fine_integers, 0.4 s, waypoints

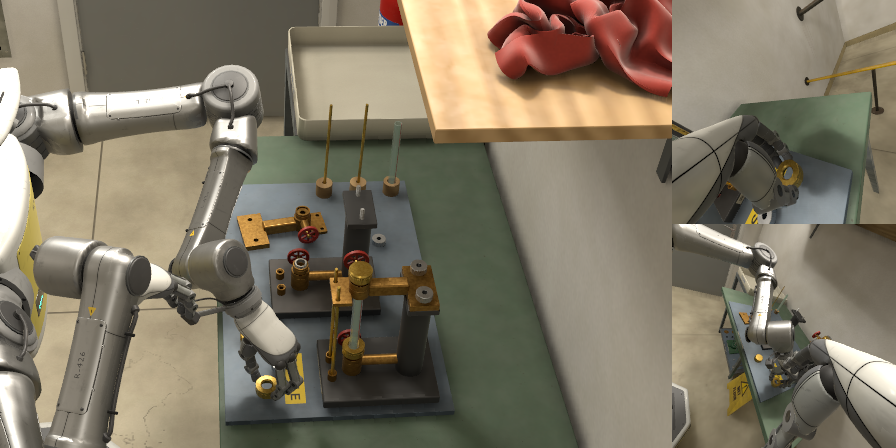R 313 -260 297, 0 0 -100, 79 61 0, 104, tips 9 -10 133, 25 112 135, 7 113 135, -11 113 131. L 501 -195 54, 0 0 -100, -75 67 0, 31, tips 14 -25 134, 26 -72 136, 6 -72 135, -11 -45 61. Base. Camera 385 -1308 1472, 14 72 -68, 99 -14 5
31274,-26048,29746,-13916,-28156,7,10370,875,-1001,13306,2488,11227,13491,651,11269,13534,-1136,11310,13134,50092,-19517,5395,12809,-28620,43,3095,1438,-2497,13391,2559,-7214,13557,637,-7211,13481,-1099,-4532,6102,0,0,0

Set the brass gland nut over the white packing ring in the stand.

31261,-26023,29751,-13917,-28161,13,10370,877,-993,13308,2491,11222,13493,655,11266,13535,-1140,11305,13136,52259,-13454,8267,19125,-24927,21,1597,1538,-3899,13092,2459,-6309,13356,637,-6811,13381,-1098,-4596,5983,-4,16,1
